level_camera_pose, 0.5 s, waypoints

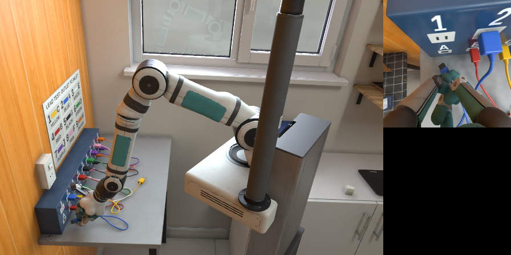R -388 899 870, -61 79 2, 69 51 52, 13, tips 0 24 107, -23 9 82, 12 1 143, 4 -7 129, -16 0 148. Base. Camera 944, 3 48 88, 100 -5 0
R403725467439579502569551552013t500500500i500500500m500500500r500500500l500500500 B500500500

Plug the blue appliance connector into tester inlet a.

R401725467440580502578558523018t500505493i503498512m482492488r505496493l522505487
